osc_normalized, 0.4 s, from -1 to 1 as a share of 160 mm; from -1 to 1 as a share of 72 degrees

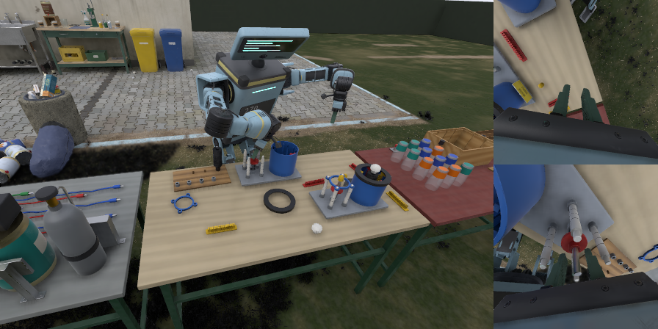R 277 -158 146, -29 -18 -94, 54 -84 0, 34. L 408 313 271, 0 0 -100, -51 86 0, 23. Base. Camera 1024 -860 833, -61 53 -59, 63 78 4

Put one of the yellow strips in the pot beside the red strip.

[0.096, -0.142, 0.414, -0.126, -0.061, -0.293, 0.39, 0.000, 0.000, 0.000, 0.000, 0.000, 0.000, 0.58, 0.000, 0.000, 0.000]
